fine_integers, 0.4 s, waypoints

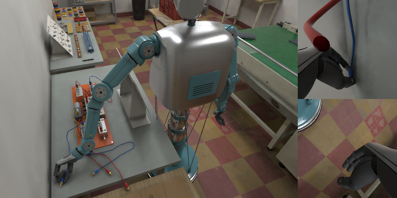R -22 -416 569, -68 -22 -70, 73 -11 -67, 25, tips 15 27 124, 21 67 125, 4 67 126. L -199 775 811, -68 37 -63, -39 -91 -11, 8, tips 12 -31 125, 16 -64 125, 7 -44 74. Base. Camera -797 554 1795, 69 -28 -67, -36 -93 2
-2178,-41567,56888,-18712,-18301,9840,2501,1507,2684,12412,2105,6653,12523,416,6717,12562,-19874,77490,81120,-25741,4612,11851,760,1160,-3105,12464,1570,-6373,12533,667,-4357,7376,0,0,0

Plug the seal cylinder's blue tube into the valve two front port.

-2172,-41522,56918,-18720,-18300,9847,2532,1517,2665,12416,2104,6672,12527,417,6744,12496,-19878,77511,80898,-25759,4607,11807,0,1531,-3868,12473,1571,-5760,12539,662,-4370,7340,5,3,1
